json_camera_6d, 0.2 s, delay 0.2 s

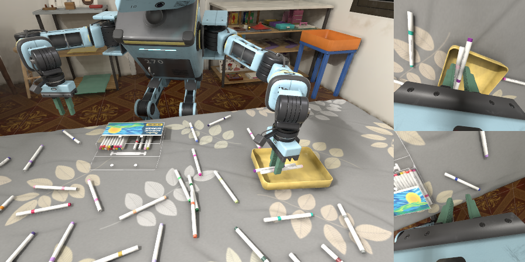R -512 -77 883, 1 82 57, -100 -1 2, 30. L 246 113 700, 1 82 57, -19 -56 81, 20. Base. Camera 993, 0 -82 -57
{"right": {"position": [-0.512, -0.077, 0.883], "rotation": [-0.020, 0.573, -0.819, -1.000, -0.006, 0.021], "gripper": 0.030}, "left": {"position": [0.246, 0.113, 0.700], "rotation": [-0.982, 0.116, -0.151, -0.190, -0.560, 0.807], "gripper": 0.020}, "base": [0.000, 0.000, 0.000]}

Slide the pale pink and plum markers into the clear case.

{"right": {"position": [-0.512, -0.077, 0.882], "rotation": [-0.020, 0.573, -0.820, -1.000, -0.006, 0.021], "gripper": 0.030}, "left": {"position": [0.163, 0.106, 0.708], "rotation": [-0.882, 0.273, -0.383, -0.471, -0.508, 0.721], "gripper": 0.001}, "base": [0.000, 0.000, 0.000]}
